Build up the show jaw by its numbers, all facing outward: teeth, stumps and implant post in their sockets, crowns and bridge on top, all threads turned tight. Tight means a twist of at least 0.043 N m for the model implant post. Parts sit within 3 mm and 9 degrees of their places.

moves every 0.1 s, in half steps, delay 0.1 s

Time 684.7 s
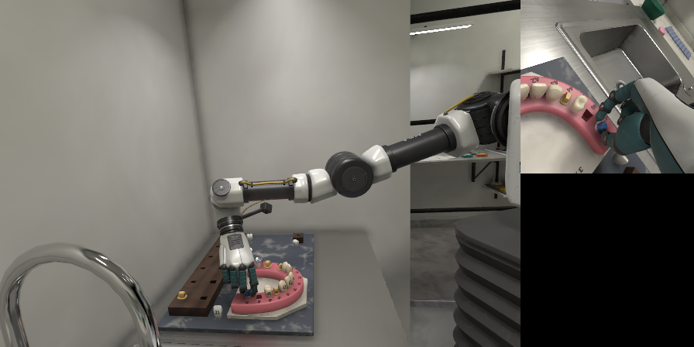C511 R483604420500600498522498403000t504536624i526557625m507545570r490542562l478541556e550541433

Rt510512498i495488496
Rt510507499i495492497
Rt510507499
Rt510507498
Rt510509497i497492496
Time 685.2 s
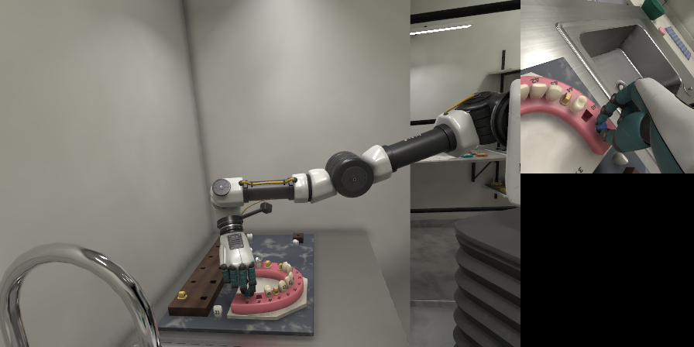C511 R483604420500600498522498403000t508538624i522554625m507545570r490542562l478541556e550541433

Rt510510496i497491496
Rt510511496
Ri498489496
Rt509512495
Rt508513495
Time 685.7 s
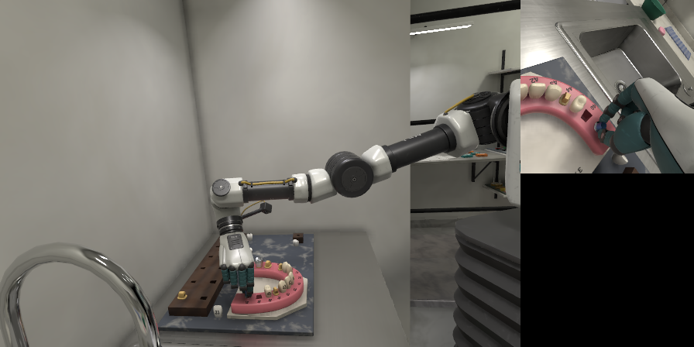C511 R483604420500600498523498403000t512536624i517557625m507545570r490542562l478541556e550541433

Rt504499500i499501500
Rt503496500i499504500
Rt502496500i499505500
Rt499497499i502503499
R506496497t493500500i507501500
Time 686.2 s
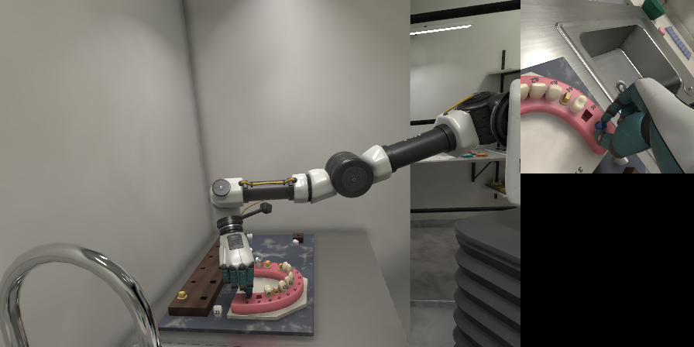C511 R483604420500600498523498403005t516532624i516560625m507545570r490542562l478541556e550541433

Rt489503500i510497500
Rt489506500i509495500
Rt496507499i504493499
Rt503509499i498491498
Rt509511498i495488496
